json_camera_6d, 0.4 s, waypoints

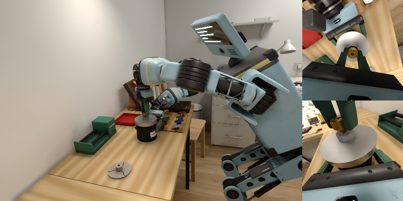R -24 144 916, -36 63 -69, -91 -8 40, 103. L -29 59 887, 6 95 32, 45 26 -85, 30. Base. Camera 479, -6 -95 -32
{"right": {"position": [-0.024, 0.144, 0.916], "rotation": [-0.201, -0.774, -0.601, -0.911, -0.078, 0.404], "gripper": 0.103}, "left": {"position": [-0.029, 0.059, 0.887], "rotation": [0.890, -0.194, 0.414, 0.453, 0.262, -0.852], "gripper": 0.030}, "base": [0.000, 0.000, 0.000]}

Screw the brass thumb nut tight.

{"right": {"position": [-0.024, 0.144, 0.916], "rotation": [-0.201, -0.774, -0.601, -0.912, -0.076, 0.403], "gripper": 0.102}, "left": {"position": [-0.030, 0.060, 0.887], "rotation": [0.921, 0.075, -0.382, -0.386, 0.313, -0.868], "gripper": 0.000}, "base": [0.000, 0.000, 0.000]}
